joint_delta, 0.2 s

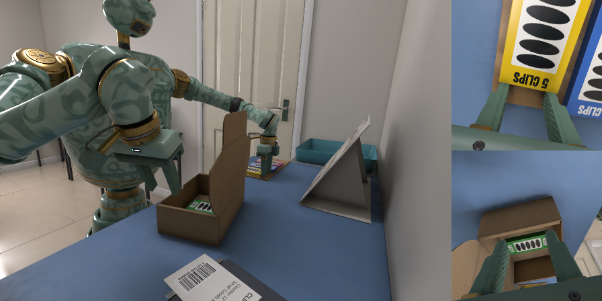R joints 62 38 -37 94 133 -133 -13, 512 -203 154, -11 40 -91, -96 -27 0, 44. L joints 65 59 -68 98 102 -100 69, 487 347 24, 0 0 -100, -2 100 0, 40. Torso joints 266. Base. Camera 841 -467 328, -55 80 -24, 82 57 2

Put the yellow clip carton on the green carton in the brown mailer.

L511516500527520483519500 B500500500
